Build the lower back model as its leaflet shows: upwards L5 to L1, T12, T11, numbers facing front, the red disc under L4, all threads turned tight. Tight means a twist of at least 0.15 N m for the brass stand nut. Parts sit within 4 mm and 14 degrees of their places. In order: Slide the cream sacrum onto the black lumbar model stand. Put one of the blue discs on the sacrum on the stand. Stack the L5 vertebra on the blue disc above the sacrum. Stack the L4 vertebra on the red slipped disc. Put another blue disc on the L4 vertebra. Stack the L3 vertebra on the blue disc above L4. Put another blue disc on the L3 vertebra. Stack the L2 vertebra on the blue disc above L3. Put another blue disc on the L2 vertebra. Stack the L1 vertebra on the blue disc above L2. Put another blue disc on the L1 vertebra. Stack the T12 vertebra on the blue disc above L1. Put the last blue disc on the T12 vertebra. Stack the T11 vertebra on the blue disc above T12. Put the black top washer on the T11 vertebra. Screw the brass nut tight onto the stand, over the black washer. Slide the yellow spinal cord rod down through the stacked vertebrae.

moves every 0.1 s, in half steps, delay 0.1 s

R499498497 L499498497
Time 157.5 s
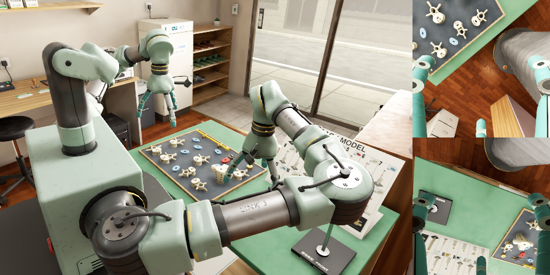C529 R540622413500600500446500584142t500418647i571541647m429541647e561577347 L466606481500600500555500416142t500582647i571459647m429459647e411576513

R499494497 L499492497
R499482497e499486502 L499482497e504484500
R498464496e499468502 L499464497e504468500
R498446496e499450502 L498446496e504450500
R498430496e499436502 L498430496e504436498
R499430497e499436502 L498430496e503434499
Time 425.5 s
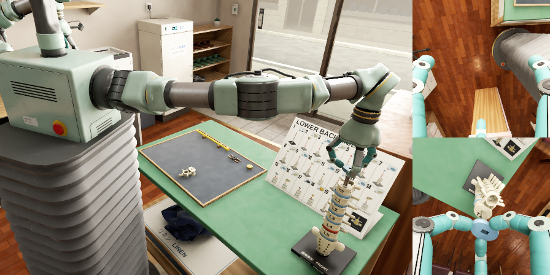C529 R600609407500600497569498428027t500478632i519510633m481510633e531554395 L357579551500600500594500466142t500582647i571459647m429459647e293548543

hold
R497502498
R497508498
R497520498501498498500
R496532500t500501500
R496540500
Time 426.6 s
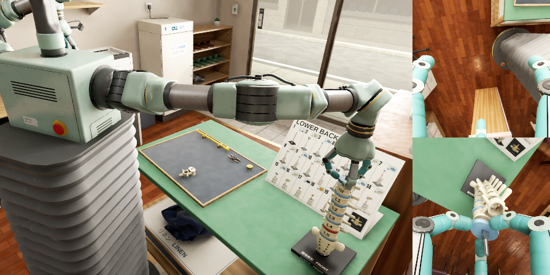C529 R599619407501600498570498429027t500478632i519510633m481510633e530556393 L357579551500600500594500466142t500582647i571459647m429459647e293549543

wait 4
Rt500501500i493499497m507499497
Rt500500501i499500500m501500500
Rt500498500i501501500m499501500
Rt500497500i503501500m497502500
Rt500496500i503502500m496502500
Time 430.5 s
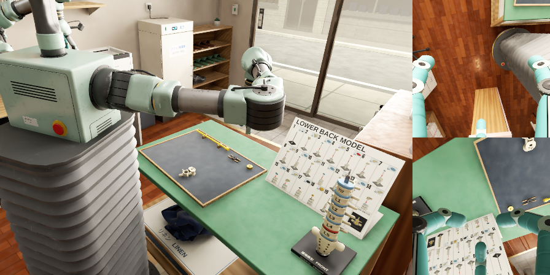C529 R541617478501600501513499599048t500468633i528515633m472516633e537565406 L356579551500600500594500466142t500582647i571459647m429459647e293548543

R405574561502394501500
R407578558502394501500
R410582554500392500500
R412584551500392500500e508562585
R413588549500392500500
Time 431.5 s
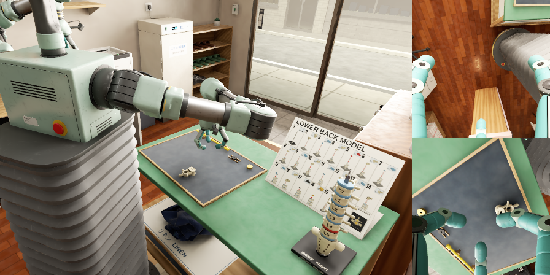C529 R508650500499600500404499528048t500468633i528515633m472516633e540588435 L356579552500600500594500466142t500582647i571459647m429459647e293548543

R421600540501394498500
R426600536500398500500
R433600532500410500500
R449588522502430501500
R465570514503456499500
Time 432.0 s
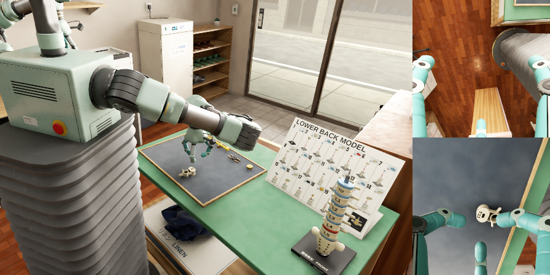C529 R494670507500600499407499463048t500468633i528515633m472516633e534606448 L356579552500600500594500466142t500582647i571459647m429459647e293548543

R481546504503476499500
hold
R497510498
hold
hold
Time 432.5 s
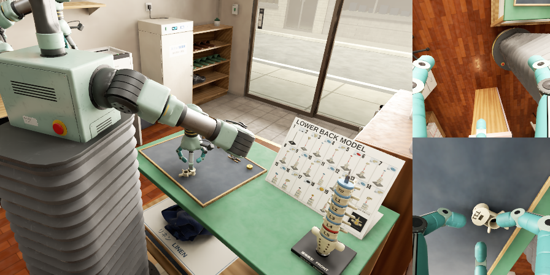C529 R491678508500600500414500449048t500468633i528515633m472516633e530614450 L356579552500600500594500466142t500582647i571459647m429459647e293548543

hold
hold
hold
R501498498
R503498499
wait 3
R501508498
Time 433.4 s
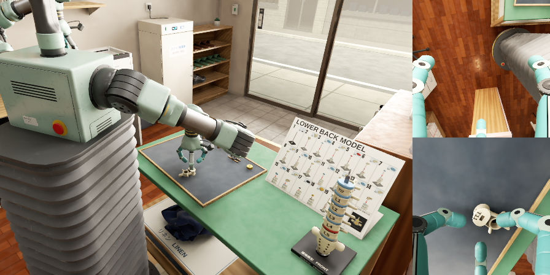C529 R491678509500600500414500449048t500468633i528515633m472516633e530614450 L356579552500600500594500466142t500582647i571459647m429459647e293548543

R499520497
R499538497
R499548497
R501548498
R501538498
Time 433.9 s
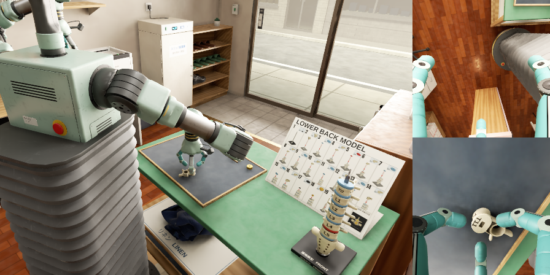C529 R492684509500600500414500449048t500468633i528515633m472516633e529616449 L356579552500600500594500466142t500582647i571459647m429459647e293548543

R501524498
R499510497
hold
hold
hold
Rt500504500i496498500m504498500
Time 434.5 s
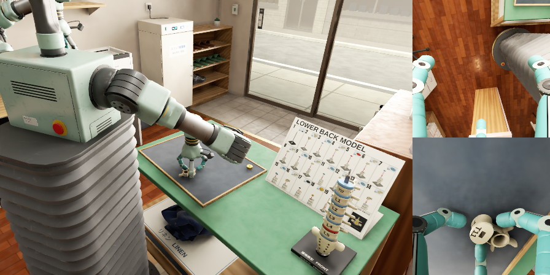C529 R492688508500600500414500449048t500468633i528515633m472516633e527619449 L356579552500600500594500466142t500582647i571459647m429459647e293548543

hold
Ri496498500m505498500
Rt500506500i495498500m505498500
Rt500506500i495498500m505498500
Ri495497500m505497500
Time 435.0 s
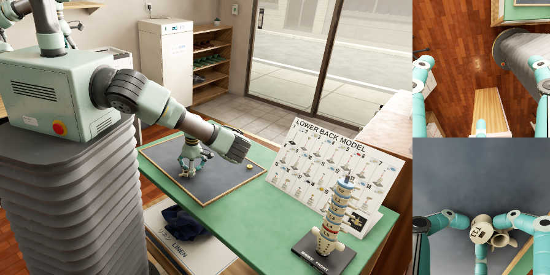C529 R492688508500600500414500449035t500475633i523513633m478513633e527619449 L356579552500600500594500466142t500582647i571459647m429459647e293548543

Rt500503500i499500500m501500500
Rt500502500i500500499m500500499
Rt500503500
Rt500499499i496498498m504498498
Rt500501498i492496497m508496497
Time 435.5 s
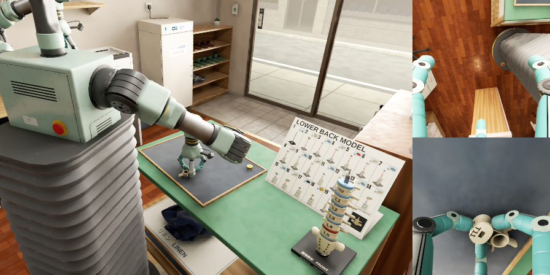C529 R492688508500600500414500449031t500479633i522512633m478512633e527618449 L356579552500600500594500466142t500582647i571459647m429459647e293548543

Rt500504497i489494495m511494495
R499492497t500505497i489495494m511495494
R499478497
R504456498500502500500
R508428495500508500500
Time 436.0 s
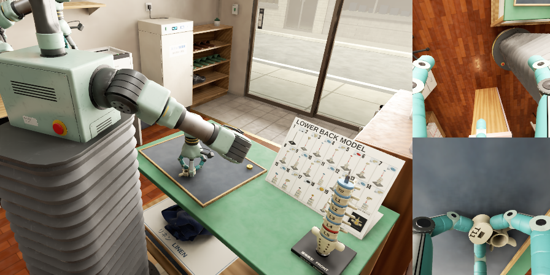C529 R492687508500600500414500449029t500479631i521510633m479510633e528618449 L356579552500600500594500466142t500582647i571459647m429459647e293548543

R525402487500522500500
R545380476500540500500
R570368463500560500500
R585360454500574500500
R595358449499584502500
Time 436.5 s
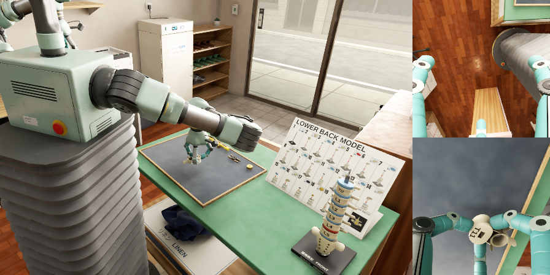C529 R499667505500600500405500469029t500479631i521510633m479510633e534606446 L356579552500600500594500466142t500582647i571459647m429459647e293548543

R600358442499588502500
R602360438499590502500
R602362434500590500500
R604366431500590500500t500503499i488497494m512496494
R609372427500590500500
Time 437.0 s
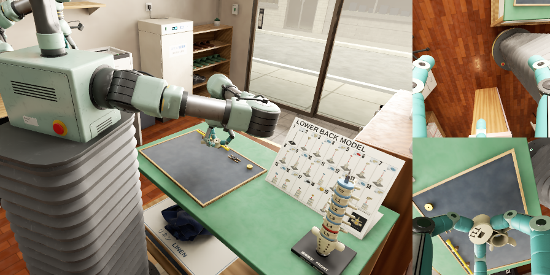C529 R518641494500600500404500526029t500479631i521510633m479510633e541583429 L356579552500600500594500466142t500582647i571459647m429459647e293548543

R611378423499592502500
R615382418499592502500
R617390415500592500500
R620396410500590500500
R622406402500588500500m512497493
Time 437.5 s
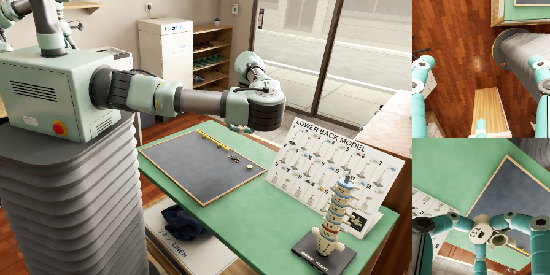C529 R540619480500600500436499577029t500479631i521510633m479510633e539568411 L356579551500600500594500466142t500582647i571459647m429459647e293548543

R623412397500588500500i488497493
R622422390498586499500
R622432383498584499500
R619440376498582499500
R618448371498582499500e482474472
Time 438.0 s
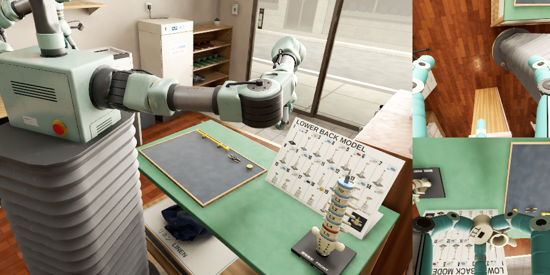C529 R564603460499600500488500599029t500479631i521510633m479510633e533559399 L357579551500600500594500466142t500582647i571459647m429459647e293548543

R612454365498580499500e485480479
R608462360499578497500e491486488
R601470353499576497500e494488491
R595478347499574497500
R589486346498572499500t500502499
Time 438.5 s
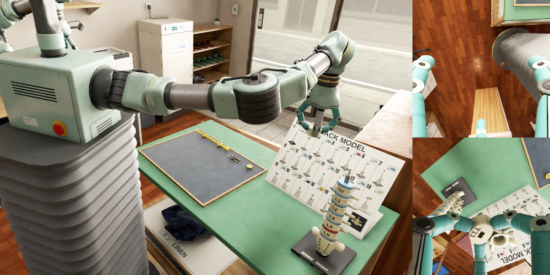C529 R586596434499600501539500592029t500479631i521510633m479510633e530555394 L357579551500600500594500466142t500582647i571459647m429459647e293549543

R583492351498568499500
R566506374498556499500
R545522408498540499500m513497493
R526534443498524499500t500502500
R511534471i487497493
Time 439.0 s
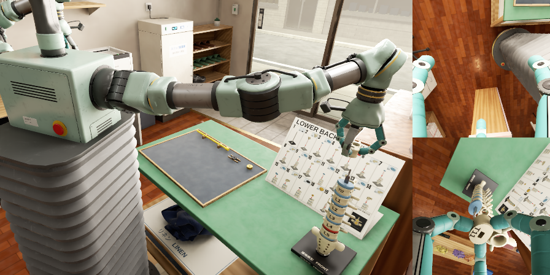C529 R600597409499600501571500570029t500479631i521510633m479510633e532555398 L357579551500600500594500466142t500582647i571459647m429459647e293549543

R503526488
hold
hold
hold
hold
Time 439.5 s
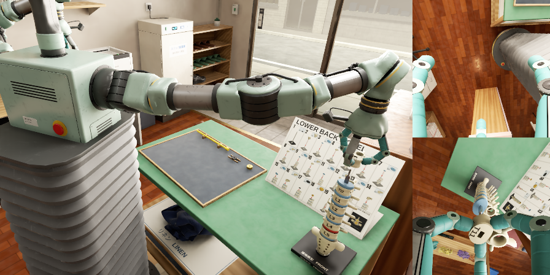C529 R601601407500600500574500568029t500479632i521510633m479510633e533557398 L356579551500600500594500466142t500582647i571459647m429459647e293549543

hold
hold
hold
R493496500
hold
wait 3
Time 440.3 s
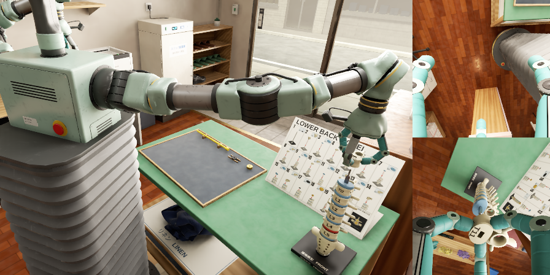C529 R601601407500600500574500568029t500479632i521510633m479510633e532557398 L357579551500600500594500466142t500582647i571459647m429459647e293549543

hold
R497500498
R497502498
R498506496499502497500
R498510496
R496512495
R495512497i487498493
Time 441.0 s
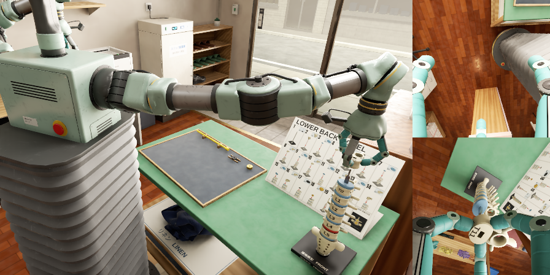C529 R601602407501600500574500567029t500479632i521510633m479510633e532557397 L357579551500600500594500466142t500582647i571459647m429459647e293549543

R495512497498500499500
R497512498
R497510498m513498492
R497508498
hold
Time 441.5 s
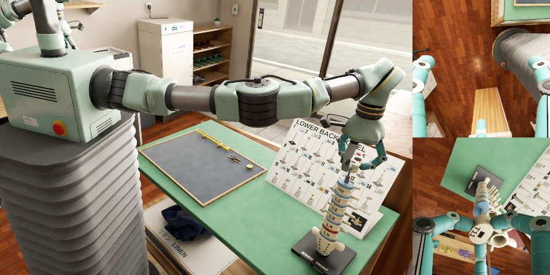C529 R601605407501600499574500567029t500479632i521510633m479510633e531557395 L357579551500600500594500466142t500582647i571459647m429459647e293549543

hold
R496498500
hold
hold
Rt500501500
hold
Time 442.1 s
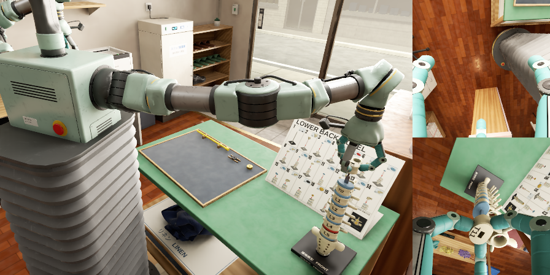C529 R601606407501600499574500567029t500479632i521510633m479511632e531557395 L357579551500600500594500466142t500582647i571459647m429459647e293549543

R498498499
R498504499
R498512499
R497524498
R497534498502500501500
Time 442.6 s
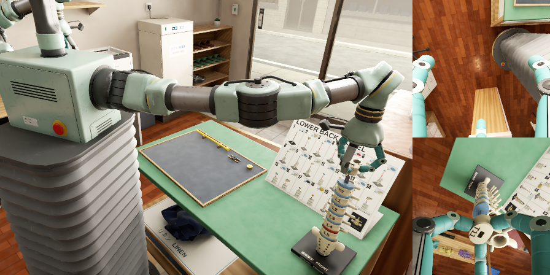C529 R601607407501600499574500567029t500479632i521510633m479511632e531558395 L357579551500600500594500466142t500582647i571459647m429459647e293549543

R497540498
R497540498
R496530500
R496520500m513498493
hold
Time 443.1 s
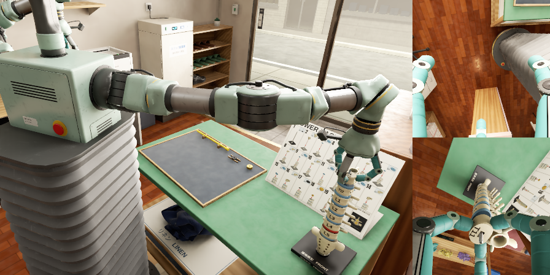C529 R601615407500600500574500567029t500479632i521510633m479511632e531559394 L357579551500600500594500466142t500582647i571459647m429459647e293549543

hold
R497498498500502500500
hold
hold
R498498499500500500500
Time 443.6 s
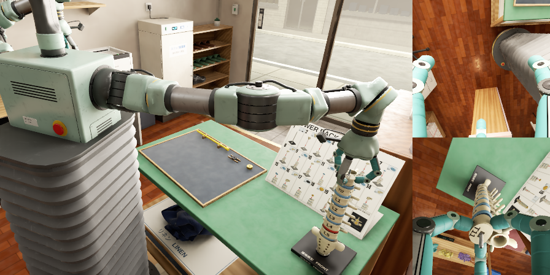C529 R601616407500600499575500566029t500479632i521510633m479511632e531560394 L357579551500600500594500466142t500582647i571459647m429459647e293549543

hold
hold
Ri490498495m510498495
Rt500501500i496499499m504499499
Rt500499500i501500500m499500500
Rt500497500i502501500m498501500
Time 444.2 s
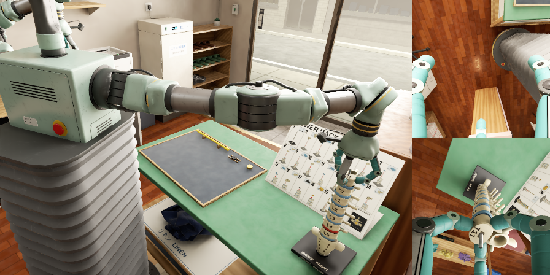C529 R601616407500600499575500566029t500479633i521510633m479511633e531560394 L357579551500600500594500466142t500582647i571459647m429459647e293549543

Rt500496500i503502500m497502500
Rt500495500i504503500m496503500
Rt500492501i506504500m494504500
Rt500494500i504504500m496503500
Rt500496500
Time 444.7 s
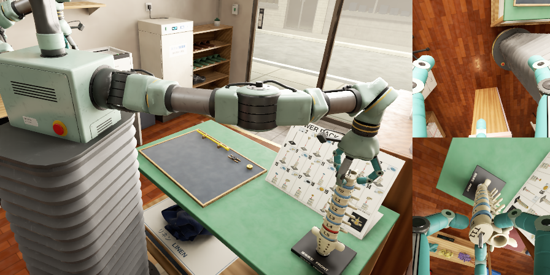C529 R601616407500600499575500566043t500471633i526514633m474514633e531560394 L357579551500600500594500466142t500582647i571459647m429459647e293549543

Rm499501500
R497494498m500501500
R497482498
R497464498
R496434500
R491410506500496500500e505488515
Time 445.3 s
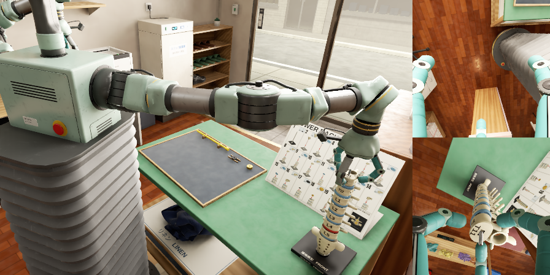C529 R601614407500600500575500566047t500468633i528516633m473516633e531559394 L357579551500600500594500466142t500582647i571459647m429459647e293549543

R478406528500484500500e501484506
R459418555500468500500
R437446590500448500500
R417472618500432500500
R403496637500420500500
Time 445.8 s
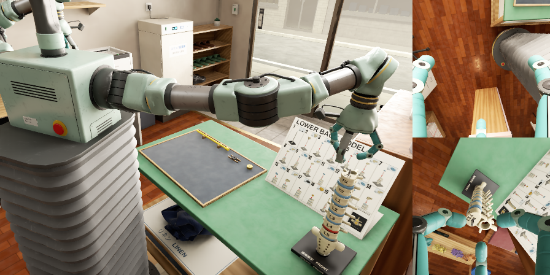C529 R597600413500600500566500575048t500468633i528516633m473516633e530556394 L357579552500600500594500466142t500582647i571459647m429459647e293548543

R393510645500412500500e496510491
R388522647501406503500
R384532645501402503500
R386544641501400503500
R389552636502398501500
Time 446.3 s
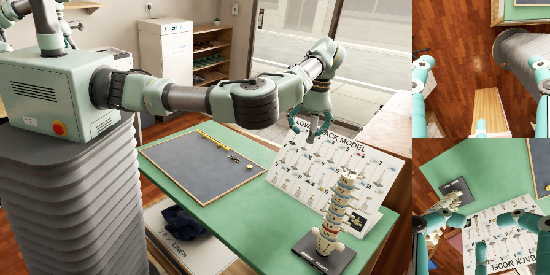C529 R578601440501600499515501599048t500468633i528516633m473516633e529557391 L356579552500600500594500466142t500582647i571459647m429459647e293549543

R394562632502394501500
R401572629502392501500
R411582628501392503500
R422590628501392503500
R436600630502392501500
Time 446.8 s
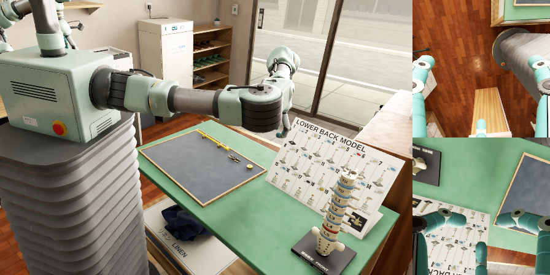C529 R559614466501600500448501585048t500468633i528516633m473516633e535563401 L356579551500600500594500466142t500582647i571459647m429459647e293548543

R444606632502392501500
R454610634502394501500
R460614636500398500500e522568631
R469614636500402500500e512576637
R473614638501404498500
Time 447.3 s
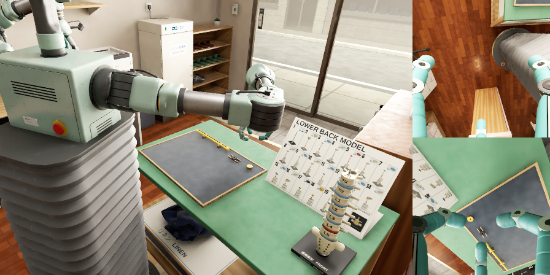C529 R549634492499600500405500531048t500468633i528516633m473516633e541574422 L357579552500600500594500466142t500582647i571459647m429459647e293548543

R474614640503408499500
R473614638503410499500
R472612640503414499500
R471612637501418498500
R473608627501426498500
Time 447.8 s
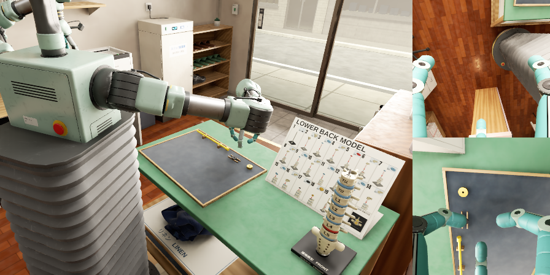C529 R544657519499600500404499471048t500468633i528516633m473516633e539590449 L356579552500600500594500466142t500582647i571459647m429459647e293548543

R476602607501438498500
R482584574501456498500
R491562541
R498536515
R500516504
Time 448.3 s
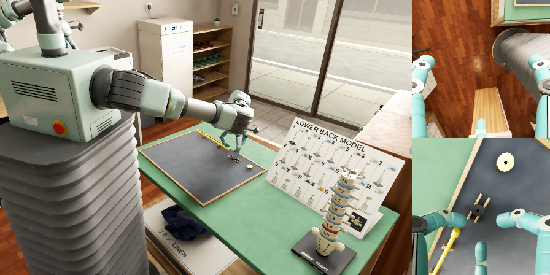C529 R540676538499600499423499436048t500468633i528516633m473516633e529604470 L356579552500600500594500466142t500582647i571459647m429459647e293548543

hold
hold
hold
hold
hold
hold
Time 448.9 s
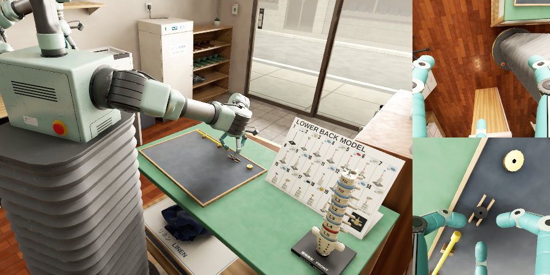C529 R540678539500600500424500436048t500468633i528516633m473516633e528605471 L356579552500600500594500466142t500582647i571459647m429459647e293548543

R502498497
R503498495
hold
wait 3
R498506499500498500500t500504500i496498500m504498500
R499518497
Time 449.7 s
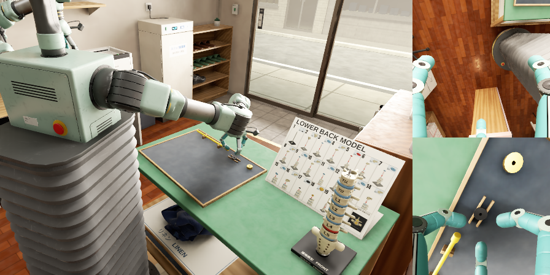C529 R540678539500600500424500436048t500468633i528516633m473516633e528605471 L356579552500600500594500466142t500582647i571459647m429459647e293548543

R499536497
R499548497t500503499i499499499m501499499
R499546497t500501500i499499500m501499500
R498538499
R499522497
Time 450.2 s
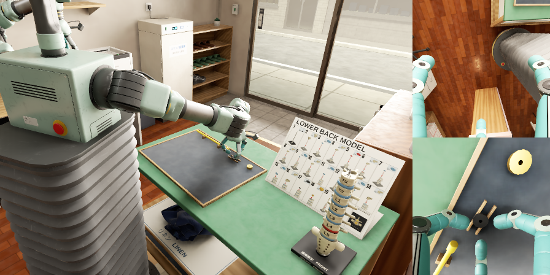C529 R540685539500600499424499435038t500473632i524514633m476514632e526608472 L356579552500600500594500466142t500582647i571459647m429459647e293549543

R499510497
hold
hold
hold
Rt500504500i496498500m504498500
Rt500505500i495497500
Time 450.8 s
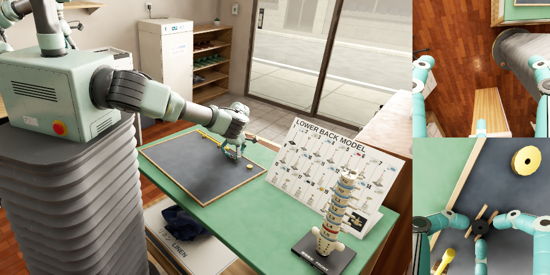C529 R541688539500600499424499435038t500473633i523513633m477513633e525610473 L356579552500600500594500466142t500582647i571459647m429459647e293548543

Rm505497500
Rt500503500i495497500m505497500
Rt500503500i495497500m504497500
Rt500503500i495497500m505497500
Rt500504500i495497500m505497500
